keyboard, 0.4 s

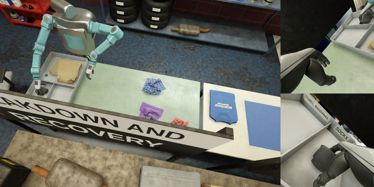R -942 1555 837, 2 100 10, -19 10 -98, 96, tips 15 -9 124, 21 105 125, 4 110 125. L -412 1362 899, 0 100 0, 38 0 92, 44, tips 15 -18 124, 21 -76 125, 4 -76 126. Base. Camera 1585, 4 89 46, 100 -5 0

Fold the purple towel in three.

R> r41 s1 index 0 -3 1 middle 1 -3 0
